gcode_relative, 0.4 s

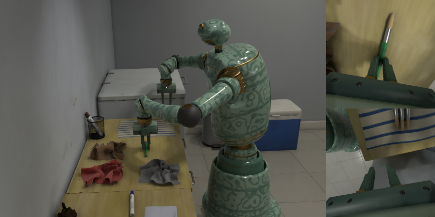R 390 -208 831, 0 -1 -100, 100 -1 0, 30. L 516 227 767, -1 -1 -100, -100 1 1, 13. Base. Camera 491 1752 1482, -4 -94 -33, -100 5 -3

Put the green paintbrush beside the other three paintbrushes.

T2 G91 G1 X-0.2 Y-2.7 Z13.3 A0.3 B-0.1 C0.0 S10.5
